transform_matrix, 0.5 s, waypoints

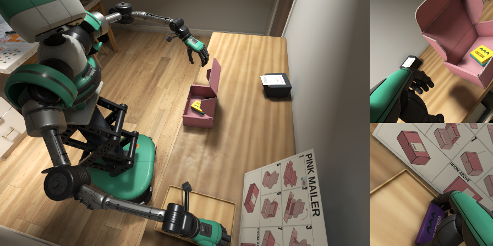R 582 -569 819, -1 -1 -100, 98 -18 -1, 88, tips 16 -2 124, 21 103 125, 4 100 125, -13 100 122, -28 96 106. L 580 241 937, 13 -9 -99, -81 57 -16, 57, tips 15 -11 124, 21 -83 125, 4 -83 126, -12 -83 121, -27 -85 109. Base. Camera 541 -687 1591, -4 62 -79, 100 -1 -6
right matrix: 0.184 0.983 -0.010 0.582 0.983 -0.184 -0.007 -0.569 -0.009 -0.009 -1.000 0.819; gripper: 0.088; thumb: 0.016 -0.002 0.124; index: 0.021 0.103 0.125; middle: 0.004 0.100 0.125; ring: -0.013 0.100 0.122; little: -0.028 0.096 0.106
left matrix: -0.575 -0.808 0.132 0.580 -0.818 0.568 -0.089 0.241 -0.003 -0.159 -0.987 0.937; gripper: 0.057; thumb: 0.015 -0.011 0.124; index: 0.021 -0.083 0.125; middle: 0.004 -0.083 0.126; ring: -0.012 -0.083 0.121; little: -0.027 -0.085 0.109
base: 0.000 0.000 0.000

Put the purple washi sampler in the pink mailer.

right matrix: 0.184 0.983 -0.011 0.581 0.983 -0.184 -0.007 -0.568 -0.009 -0.009 -1.000 0.852; gripper: 0.071; thumb: 0.015 0.015 0.125; index: 0.021 0.094 0.127; middle: 0.004 0.093 0.125; ring: -0.013 0.098 0.122
left matrix: -0.575 -0.807 0.132 0.580 -0.818 0.568 -0.090 0.241 -0.002 -0.159 -0.987 0.937; little: -0.027 -0.084 0.109
